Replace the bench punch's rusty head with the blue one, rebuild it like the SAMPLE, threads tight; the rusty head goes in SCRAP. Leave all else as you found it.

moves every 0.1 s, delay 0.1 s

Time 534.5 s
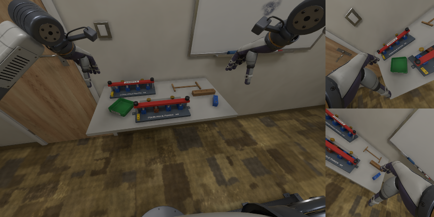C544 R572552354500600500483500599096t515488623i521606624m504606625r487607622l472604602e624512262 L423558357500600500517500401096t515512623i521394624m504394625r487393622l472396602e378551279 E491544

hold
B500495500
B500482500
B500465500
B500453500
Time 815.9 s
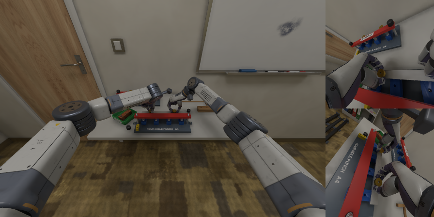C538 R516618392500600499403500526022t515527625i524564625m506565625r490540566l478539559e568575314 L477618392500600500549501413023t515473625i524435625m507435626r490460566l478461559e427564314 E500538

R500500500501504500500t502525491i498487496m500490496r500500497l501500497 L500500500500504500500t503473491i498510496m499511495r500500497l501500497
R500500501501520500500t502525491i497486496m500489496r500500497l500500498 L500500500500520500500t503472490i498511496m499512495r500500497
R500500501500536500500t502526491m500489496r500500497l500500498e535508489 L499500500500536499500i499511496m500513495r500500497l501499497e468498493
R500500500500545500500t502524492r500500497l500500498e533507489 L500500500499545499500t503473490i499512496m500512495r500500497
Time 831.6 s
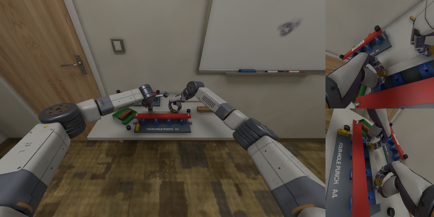C538 R517619393501600500422501563019t514529624i524563625m507563625r490540561l479540556e578580310 L477619392500600500510500400019t515469624i523435625m506437624r490460561l479460555e417565312 E500538

R499500500501543501500t504522493i498489497m499490496r500501497l500501498 L500500500500543499500t503477492i499513496m500509497r500499497l500499498e484500494
R500500500500541500500t504518494i498491497m500491497l500501498 L500500500500541499500t502478492l500499498
R500500500500541500500t504516495i498492497m500493497r500501498l500501498 L500500500500541500500t501479493i498513496m500508497r500499498l500499498
R499500500499542500500t503514496i498493498m500493498l500501498 L500500500500541500500t500481493i498511496m501507497r500499499
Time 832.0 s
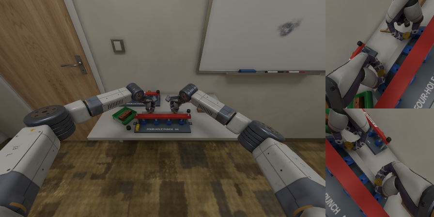C538 R517619393500600500472500596019t514529624i524563625m506563625r490541558l478541553e581581309 L477619392500600500451500413018t516469624i524435625m505437624r490459558l478459552e410565309 E500538

R499500500499543500500t503513497m500494498r500501499 L500500500500543500500t499483495i498510497m501506498l500499499
R500500500499544500500t504514496i499493498 L500500500500544500500t498484495r500498499
R500500499500537499500t502508498i499496499m500496499 L501500499500537500500t498491498i499506499m500503499r500499500
R500500499500521499500t500501500i500500499m500499500r500499500 L501500499500522500500t500499500i500501500m500501500r500501500l500501500
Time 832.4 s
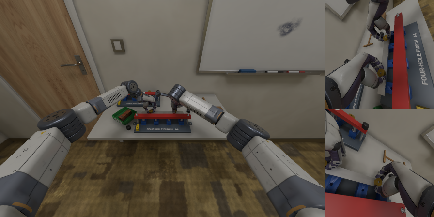C539 R517619393499600500531500595020t514528624i524563625m506563625r490542556l478542551e570581312 L476619392500600500411500455019t518469624i524435625m506437625r490458556l478458551e418570311 E500538

R500500499499508499500t500498500i500502500m500502500l500500501 Lt500501500i500498500m500498500
R500499499499503500500t501497500i500504500m500504500 L500499499500503500500t500503500i500496500m500496500
Rt501494499i500507500m500507499r500500502 L500499499t499506500i500493500m500493500r500501502l501500501
R500499500t501496500i500507500m500506499r500501504l500500503 L500498499t499506500i499495500m500493500r500502503l501502503
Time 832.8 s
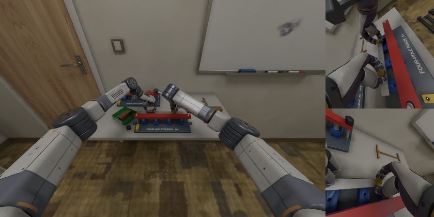C539 R517619392500600500549500587025t514526624i524565625m507566626r491541557l478542552e565580313 L477619392500600500404500474024t517472624i524433625m505434625r490459556l478459551e425570313 E500538

R500499500499491500500i500504500m500504500r500499504l501498505 L500498500501491501500t499504500m501496500r500500506l501501505
R500499500499475500500r500499503l500499503 L499499501500475501500t499502500r500500504l500501503e470497493
R501500500500463500500l501498504 L499500500500462501500t499500500
R501500500500459500500r500500502e533500492 L500500499500459500500t499500500r500500502l500500502
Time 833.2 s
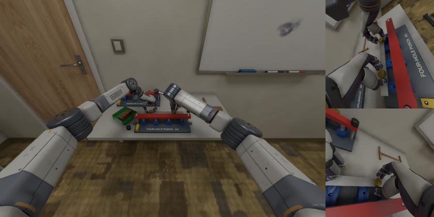C539 R516618392500600499535501594035t515522624i524572625m507572625r491540561l478540556e568581312 L477619392499600500408499460035t516478624i523428625m506428625r490460562l478460555e419569312 E500538

R501500500500459500500l501499503 L501500499501459499500
R500500500500459500500r500500502 L500501500500460499500r500500502e490495497
R500501500500460501500r500500502l500500501 L500500500500459499500r500500502l501500502
R501501500500459501500 L501501500500458500500
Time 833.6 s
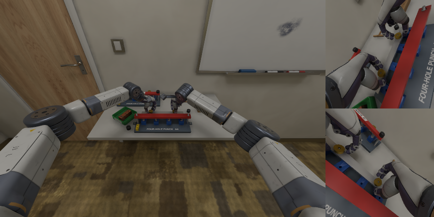C538 R516619392501600499478501598035t515522624i524572625m507572625r491540563l479539559e579581310 L476619392499600500445500417035t515478624i523428625m506428625r490460564l478460557e410565309 E500538

R501500500500458501500r499500502 L501500501501458500500r500500502
R500501500500457500500 L501500501500457500500l500500501
R500501501500458500500t500505500i500496500m500495500 L500501501500457500500t500495500i500505500m500504501
R500501501500458500500 L500501501500457500500
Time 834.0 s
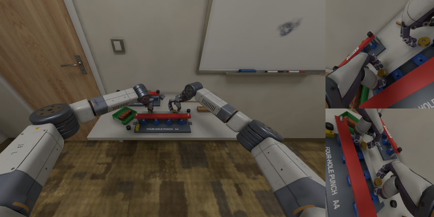C538 R517619392501600499428501569035t515522624i524572625m507572625r490540566l479539560e579580310 L477619392500600500501500400035t515478624i523428625m506428625r490460566l479461559e415564311 E500538

R500500500500463501500i500496500m500495500 L500501500500463500500t500495500i500505500m500505500
R499500499501477500500t500504500i500496500m500495500 L500500499500477500500t500495500i500505500m500506500
R499500499501491500500i500496500 Lt500496499i500503499m500503499r500500499
Rt500501500i499500500m500499500 Lt501486496i499507498m500506497r500500498l500500498
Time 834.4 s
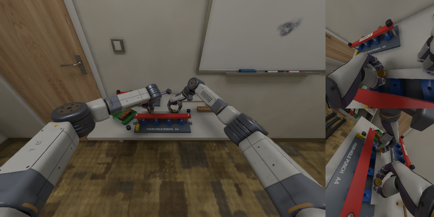C539 R517619392500600500404500527025t515526624i524567625m507566625r490540566l479539560e568576313 L477619392500600501548500412023t515472625i524434626m506434625r490460566l479461559e426565314 E500538

R500500500t501509498i499498499m500497498r500501499l500500499 Lt502477492i498511496m499510495r500500497
R500500500500506500500t502518494i499493497m499493496r500500497l501500497 L500500501500506501500t503474490i498513496m499511495r500500497l501500497e497497500
R500500500500523500500t503524491i499490496m499490495 L500500501500522500500t503474490i498514495m499512495r500500497
R500500500500538500500i499491497r500500497l501501497 L500500500499538500500m500511496r500500497l501499498
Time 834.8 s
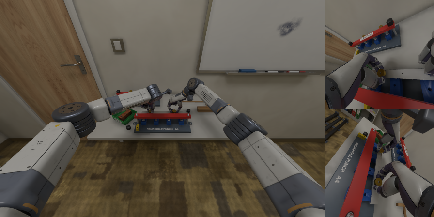C539 R517619392500600500404500528021t515529624i523564624m506564624r490540565l479539558e569576313 L477619392500600500546500411019t515470624i523435625m506437624r490460563l479461557e426565314 E500538

R499500499500547500500t503520493i499492498m500492497r500500497l501500497e526520487 L500500500499548500500m500510496r500500497l500500498e464500490
R498500500500547500500t503512497i499494499m500495499l500500498e507527489 L500500500500548499500t501479493i499512497m500508497
R499499501500534501500t502505499i500498500m500498500r500500501l500500501 L500500500501533499500t499492498i500505499m500503499r500500501l500501500
R499500501500516500500t501500500i500501500m500501500r500500502l500500502 L501500500501515499500t498501500i500499500m500499500l500500501
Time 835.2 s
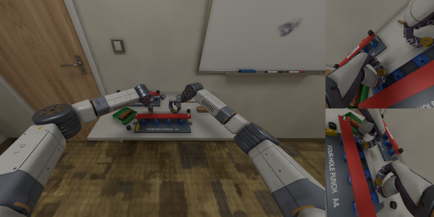C538 R517619392501600500436501577019t512530623i524564624m506564624r490540561l479539555e579585308 L476619392499600500489499401018t518469624i523434625m505438624r491460560l479460555e413565311 E500538

R500500501500505500500t502498500i500504500m500503500 L502499500500505500500t497503500i500498500m500496500
R500499500t502498500i500505500m500504500 L501499500t498505500i499496500m500495500
Ri500503500 L500499500t498506500i500495500m501493500r500500502l500500502
R500499500500498500500 L499499500500497500500i500497500m501494500
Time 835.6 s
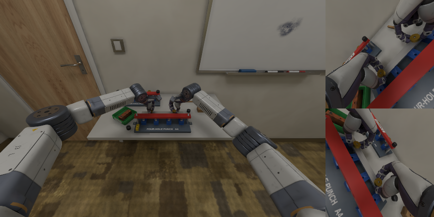C539 R516619392500600500448500585026t512526624i524567624m506567625r490540563l479539557e578587308 L477619392500600500475500403025t516473624i523432625m505434624r491460562l479460556e412565310 E500538

R500499500500486500500i500499500 L499499500500486500500i501499500m501496501r500500503l500501502
R500500500500473500500 L500500500500473500500l500500502
R501501500500466500500 L501501500500466500500e520497507
R501502500500465500500t502504501i500498501m500497501r500501503l500500503 L501501500500465500500t500495500i500505500m500504500r499499501
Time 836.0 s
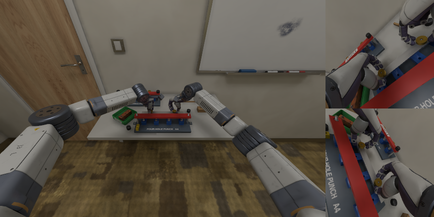C538 R517618392500600500433500574027t513526624i524567624m506568625r490540563l479539557e578586308 L477619392500600500494500400034t515477624i524429625m506428625r491460565l478461558e414565311 E500538

R500500501500465500500m500496501 L500501500500465500500m500505500
R500501500500467499500t501504500i500497500m500496500 L499501500500467501500i500505500m500505500e531498508
R499500500500477500500t501504499i500499500m500499499 L500501500500478501500t500496500i500504500m500505500
Rt501515495i499495498m500495497r500500498l500500498 Lm500504500l501500501
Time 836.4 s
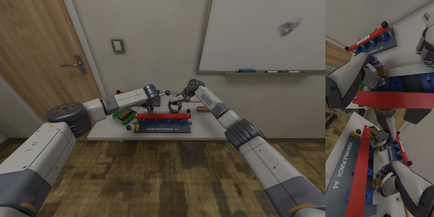C538 R517619392500600500406500534023t516527625i524565625m506565626r490541566l479539559e569580312 L477619392500600500542500409025t516473624i524433625m506433625r490460566l478461559e424565314 E500538

Rt501525491i499490497m500490496r500500497l501500497 L499500500500498500500t500494499i499503499m500503499l501500500
Rt501527489i498489496m500489495 L500500500t501487496i499507498m500505497r500500497l500500497
Rt501527490i498489496m499488495r500500497l501501497 Lt501482494i499509497m500508496l500500497
R499500501501501499500t500526490r500500497 L500500500500501500500t502482494i499509497r500500497
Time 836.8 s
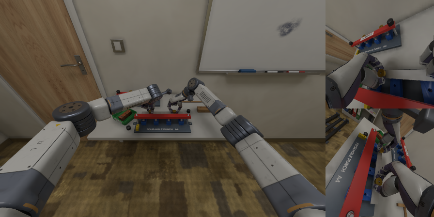C538 R517620392500600499403500526018t517530624i524563624m506564624r490540563l479539557e566578313 L477619392500600500549500413021t515471624i524435625m506435625r490460565l479460559e427564314 E500538

R499499501501508499500i499489497l500500498 L499500500500509500500t502481494i498511497m499510497r500500497l501499498
R499499501500518500500r500500497l500500498 L499500500500518500500l501499498
R499499501500528500500 L499500500500527500500i498511497r500500497l501499498
R499499501501534500500t502527490r500501497l500501498 L499500500500533500500t499479493i498512496m500510496r500499497l500500498
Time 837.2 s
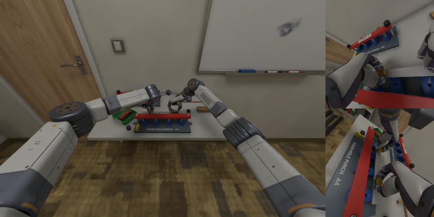C538 R517620392500600499407500536018t515530624i524562624m505564624r490540560l479540554e570581312 L477620392500600500538500408019t517470624i524436625m505436625r490460561l479460555e423565314 E500538

R499500501501537500500 L499500501500536500500t498476491i498514495m500510495l500500498e473499492
R500500501501537500500 L499500501500537500500t496475490i498515495m501510495r500499497l500500498
R500499502501538500500t506527490i498492497m500487495r499501499l500501499 L499500501500537500500l500499498
R500500502501538500500 L499500501499537499500t494475490r500499498
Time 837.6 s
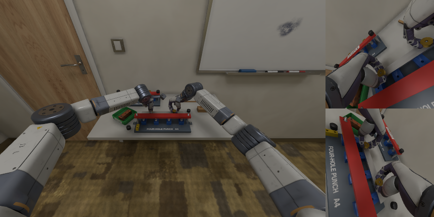C538 R516619392500600499434501575018t511530624i524561624m506565625r490541557l478541552e577586309 L476619392499600500491500400018t521469624i523436625m505438624r490459558l478459553e414564311 E500538

R500499502501538500500 L499500501499537499500t493475490m500509496r500499499l500499499
R501500502501538500500t510527490m499485494r500501499l500500499 L500500501500537499500t491476490r500498499
R501499502501538500500 L500500500500537500500t488475490m500508497
R501499502501537500500t514526490 L503500499500536500500t493476490i499518494
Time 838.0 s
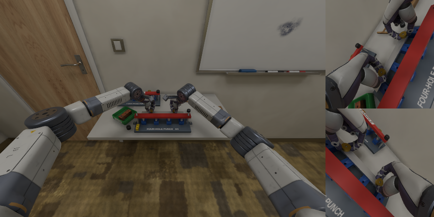C538 R516619392500600499480501598017t508531623i524560624m506566625r490542556l478542551e576588308 L476619393500600500444500417017t519469624i523434626m506440624r490458556l478458551e410567309 E500538

R502499502501526499500t516526490i498494498m500484493 L504500499500526500500i499520494m500505498
Rt518527490 Lt502481493i499521493
R503499500501504500500 Lt510483494i499519494m499506498
hold
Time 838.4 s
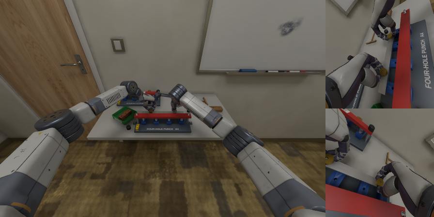C539 R516619392500600499514500599017t507530623i524559624m506566625r490543556l478542551e570588309 L476619394500600501419501441003t506457619i523435626m506444622r490457556l478458551e415570310 E500538

Rt518528489
Rt515523492i498495498m499487495 Lm500504498
Rt506509498i499498499m500495498 L504501493499502500500t509493498i498513496m501499500r500501502l501501501
R502499500500503500500t499499500i500501500m500501500 Lt508509502i499501498m501488502r500504504l501502505
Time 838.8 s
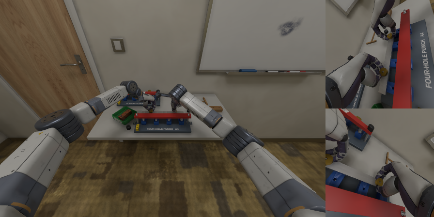C539 R516619392500600500515500599017t509530624i524560624m506566625r490543556l478542551e570588309 L476618394500600501419501441002t507457620i524434626m505446622r490457556l478458551e415570310 E500538

R502498500t499497500i500503500m500503500 L504500494499503500500t508522504i500492499m501481503r500502508l500501505e501497501
R502498500501503500500t500495500i500505500m500505500 Lt508524504i501491499m500482502r500501505l500501504
R502498500t504488500i500512501m500511500r500498503l500499501 L503498496t509519502i501492500m500490501r500500503
R501499500501498500500t506490500i499514501m500506500r500498506l501498505 L501499499499498501500t502507501i500497501r500500502l500500502
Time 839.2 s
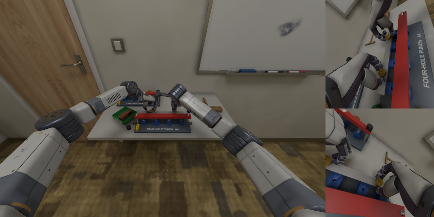C538 R516619392500600499517501599025t508527624i524564624m506569625r490543556l478542551e569588309 L476619393500600501417501444033t514476624i524428625m506428625r490460563l478460556e415570310 E500538

R500499501500485500500t505495501i499510501r500498506l501499504 L499500500499485501500t500501500l500500502
R500500500500470500500t503499500i500503500r500500503l501498504 L500501500500470500500t499498500r500500502
R501500499500461500500t502501500i500499500r500500502l500499504 L500500499501461500500t499498500i500501500r500500502
R501500499500459500500r500500502l500499504 L501500499500459500500l501500501
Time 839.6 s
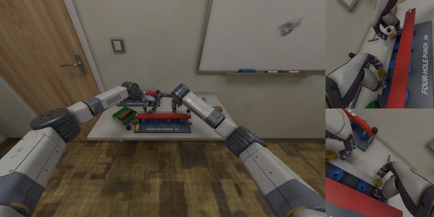C539 R516619392500600500497500600043t513518624i524576625m506576625r490540562l478540555e573588308 L476619392499600500431500428043t516483624i524424626m506425625r490460565l478460558e412568309 E500538

R501501500500459500500r500500502 L501501500500458500500
R501501501500459501500t501503500i500497500m500497500r500500503 L501501500500459499500t500497500i500505500m500503500l501501501
R501500501500459501500t500511500i500489500m500488500 L501500500500459500500t500488500i500512500m500511500e517493506
R501500500500460501500i500489500 L500500500500459500500t500496500i500503500m500503500
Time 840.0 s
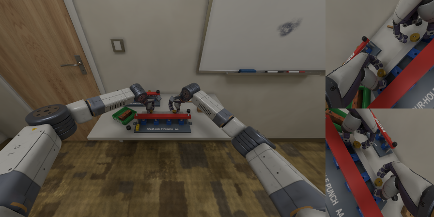C539 R516619392501600499443501582041t515519624i524574625m506575625r490540565l478539559e577587308 L477619392500600500481500402040t515481624i524426626m506426625r490460566l479460559e412564310 E500538

R500500500501472500500t500502500i500499500m500499500 L501500500500472500500t500490498i499505499m500504499r500500498l500500499
R500500500501487500500t501509498i499496499m500497498r500500498l501501499 L501501500500487500500t500496500i500504499m500505500r499500500l499500500
Rt502519494i499492497m499492496r500500497l501501497 Li500505500m500504501
Rt503526491i499487496m499487495r500500497 Lt500504500i500499500m500504500r500500501
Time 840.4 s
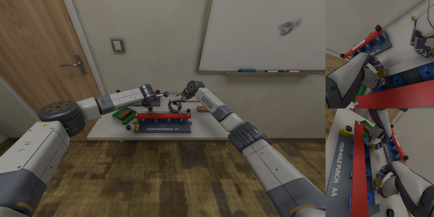C539 R517619392500600500415500553024t515527624i523567625m506567625r490540565l478539559e574584310 L477619392500600500521500402023t515472624i523434625m506433625r490460565l479461559e419563313 E500538

Rt502518495i499492498m500492498r500500497l501500497 L500500500t501491497i499504498m500503498r500500499l501500499
Rr500500497 Lt502481494i498510497m500508496r500500497l501499497
R499500500500505500500t503522493i498490498m500492497r500500497l500500498 L500500499500505500500
R498500499500519500500t503525491i498489497m500490496r500500497l500500498 L499500500500519500500r500500497l501500497
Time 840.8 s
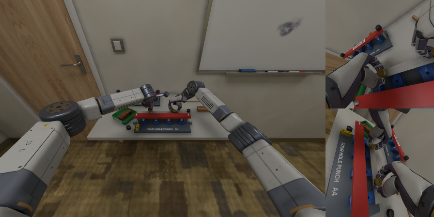C539 R517619392500600500415500553019t515530624i524564625m506564624r490540561l479540555e574584310 L477619392500600500521500402021t515471623i523435625m506435625r490460565l479461558e419563313 E500538

R498500499500531500500l500500498 L498500500500531500500t501483495i499510497m499508497r500500497l501499498e478498493
R498500499500536500500r500501497l500501498e511504495 L498500500500536500500t500482494m499509497l501499498
R498500500500537500500t508524491l500501498 L498500501500536500500t498479493i499512497r500500497l500500498
R498500500500537500500 L499500501500537499500t496477492i498513496m500510496l500500498
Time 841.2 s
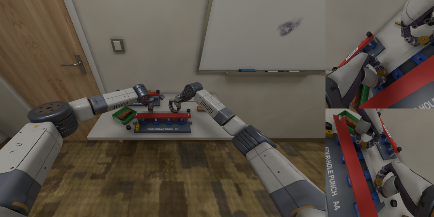C539 R516619392500600500439500579018t509530623i523563625m507564624r490540558l479540553e578586308 L476619392499600500485500401018t520469624i524436625m505437624r490460561l479460555e413562311 E500538

R498500500500532500500t513524491m499489495r500501499l500501499 L499500501500532499500t494476491i498514495r500499497l500500498
R499500501500519500500 L499500501500519499500t491477491l500499498
Rt518523492m498487495r499501499 Lt489477491r500499498l500499498
R499499500t519524492r499501499
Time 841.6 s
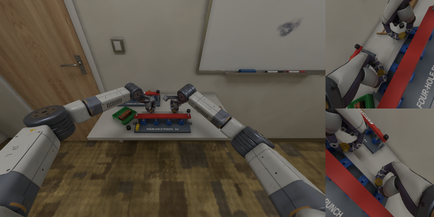C539 R516619392500600500476500597017t505532622i524562624m507565624r490542557l478541551e577587308 L477619392500600500447500415016t524468623i524437625m505438624r490459558l478459553e410565309 E500538

Rt520524491 Lt487477491r500499499
Rt512515496i499494498m500493497 Lt493486496i499507498m501505498
R497499500500501500500t501502499i499498499m501501500 Lt499497500i500501500m500501500r500500501
Rt498498500i499500500m501504501 Lt500502500i500498500m500498500r500501501
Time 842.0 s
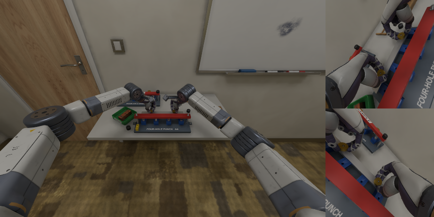C538 R517619392500600500476500597016t507532623i524563625m505563624r490542556l478541551e576587308 L477619392500600500446500416016t524468624i524437625m505438624r490458557l478459551e410565309 E500538

Rt499496500i499503500m501505500 Lt499503500i500496500m500496500
R498500499t502491500i500508500m501509500r500499502l500499501 Lt497508500i500492500m500492500r500500501l500501501
Rt508488501i500511500m500511500r501497503l500500503 Lt492512500i499489500m501489501r500500502
Rt509490502m500506501r500499506l500499503 Lt492510500i500493500r500499505l501502505
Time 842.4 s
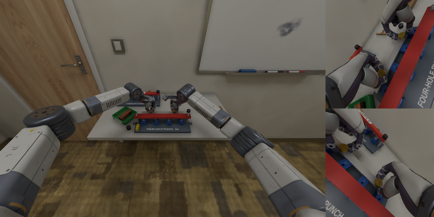C538 R516619392500600500477500597027t505526623i524567625m506569624r490542556l478541551e576587308 L476619393500600500446500416026t524473624i524432625m505434624r490459558l478459552e410565309 E500538

Rt507496501r500499504l501498506 Lt494505500r500500504l501501504
Rt503500501r500500503 Lt497501500m501499500r500500504
Rr500500502l501499504 Ll500500502
Rr500500502 Lr500500502
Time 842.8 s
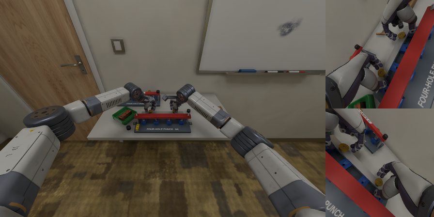C538 R516619392500600500477500597042t514518624i524575625m506575625r490540562l479539557e576587308 L476619393500600500446500416042t516482624i524425625m506425625r490459563l479461556e410565309 E500538

Rt501500500r500500502 L500500500t499500500r500500502l500500502
Rt501500500r500500502l500500501 Ll500500502
Rr500500502 Lr500501501
R500498500 L500499500m500499500
R500495500 L500496500
R500490500 L500490500
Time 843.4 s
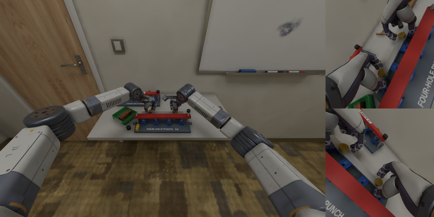C538 R516619392500600500477500597042t515518624i524575625m506575625r490540566l479539560e576587308 L476619393500600500446500416042t515482624i524425625m506425625r490460566l478461559e410565309 E500538

R500484500 L500483500
R504481503500501500500t500502500m500499500 L499476499t500498500m500501500
R515484510500504500500t501510499i500496500m500495499r500500499l500500499 L498469498t500489499i499505500m500505499r500500499l501500499
R531490520500508500500t500503499i500499500m500498499r500501500l501500500 L492466494500498500500t500496500i499502500m500502500r499500500l501500500
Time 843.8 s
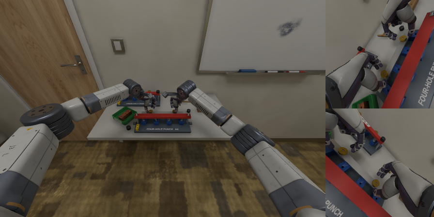C538 R517613393500600500477500597041t515519625i524575625m506575625r490540566l479539560e576585309 L476613392500600500446500416042t515482624i524425625m506425625r490460566l478461559e409563309 E500538

R551500531500512500500t500499500i500499500m500501500r500500501 L479471485500496501500t501487498i499507499m500506499r500499498l500500499
R558510535500514500500m500502501r500500501 L466480476500494501500t500505501i500499501m500499501r500500501l500500501e462487482
R552523531500513500500 L455490468500493500500i501498501e452489472
R536531522500509499500 L451498464499492499500
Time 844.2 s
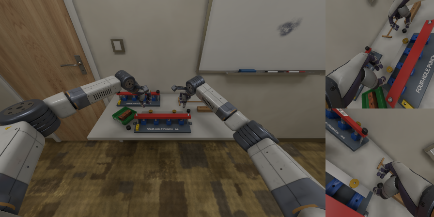C539 R534613404500600499492501600037t515521624i524573625m506574625r490540566l479539560e578581310 L468601387499600501450500413027t516472623i523430625m506430625r490460565l479461558e400557305 E500538

R524531514501506499500 L449503463499492499500
R512522508 L454508467499492500500
R505511503 L465521474499494500500
L477535483499496500500
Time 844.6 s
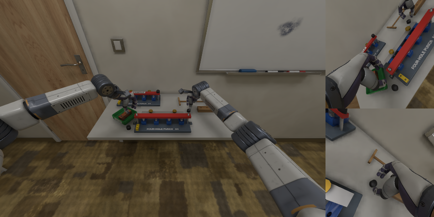C538 R546623411500600500502500600038t515521624i524573625m506574626r490540566l479539560e577582310 L449601372500600501461501408038t515480625i524427626m506427625r490460566l479461559e381556290 E500538

L488547492
L496548498e500515499
Re501496501 L500538500
L501522500
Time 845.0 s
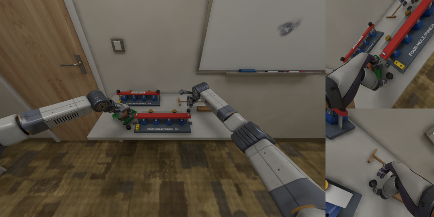C538 R546624411500600500502500600038t515521624i524573625m506574626r490540566l479539560e576583310 L443618367500600500464500407038t515480625i524427626m506427625r490460566l479461559e377562285 E500538

L500510500
hold
hold
hold
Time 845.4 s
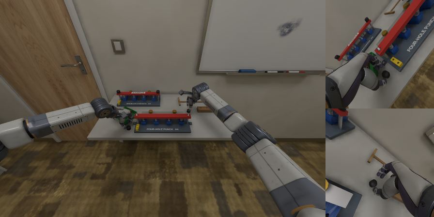C538 R546625411500600500502500600038t515521624i524573625m506574626r490540566l479539560e577582310 L443625368500600500464500407038t515480625i524427626m506427625r490460566l479461559e377564285 E500538

hold
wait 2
L501499500
hold
hold
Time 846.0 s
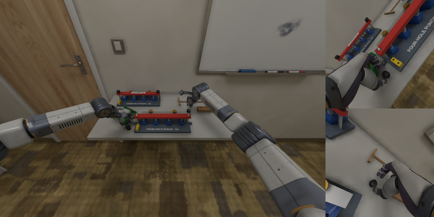C539 R546625411500600500502500600038t515521624i524573625m506574626r490540566l479539560e577582310 L443625368500600500464500407038t515480625i524427626m506427625r490460566l479461559e377564285 E500538

hold
R499504500 L500505500
R499509500 L500509501
R500516500499501500500 L500516501
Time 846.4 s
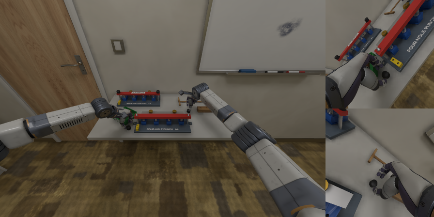C538 R546625411500600500502500600038t515521624i524573625m506574626r490540566l479539560e576583310 L443626368500600500464500407038t515480625i524427626m506427625r490460566l479461559e377564286 E500538

R500518501 L500518501
R500516500 L500517500500500501500
R500511500 L500510500
L500505499
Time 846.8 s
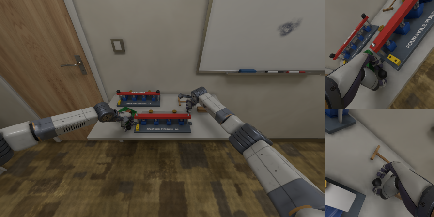C539 R546632411500600499503501600038t515521624i524573625m506574626r490540566l479539560e575585309 L443632368500600500464499407038t515480625i524427626m506427625r490460566l479461559e378567286 E500538

R500501500
hold
R500500500t500506500i500495501m500493500 Lt500492500i500508500m500506500
Rt500512500i500489501m500487500 Lt500486500i500514500m500512500
Rt500512500i500489500m500487499 Li500510500m500512500
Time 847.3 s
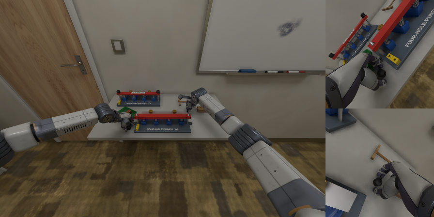C538 R546633411500600499503501600036t515522624i524572625m506572626r490540566l479539560e575585309 L443633368499600500464500407035t515478625i524428626m506428626r490460566l479461559e378568286 E500538

Rt500502499i500498499m500498499 Lt500494499i499504499m500503499r500500499
Rt501508498i499498499m500497498r500500498l500500498 Lt501489496i499505497m500503497r500500497l500500498
Rt501515495i499496498m499494497r500500497l500500497 Lt502482494i498508497m500506496
Rt501516495i499493498m499492497r500500497 Lm500507497r500500497l501500497
